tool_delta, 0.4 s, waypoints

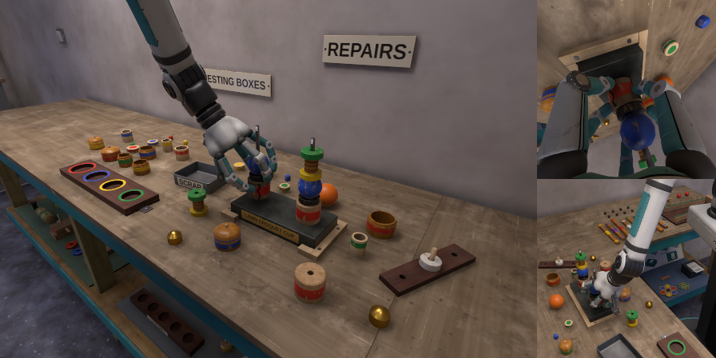R -29 297 587, 56 82 -13, 80 -57 -19, 68, tips 0 -42 146, 27 -10 148, 25 34 146, -25 34 147, -30 -8 149. Base. Camera 387, 0 45 89, 100 1 0

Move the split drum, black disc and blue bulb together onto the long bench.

R500523469512500500501t500500500i487503494m500500500r500500500l511502496 B500500500
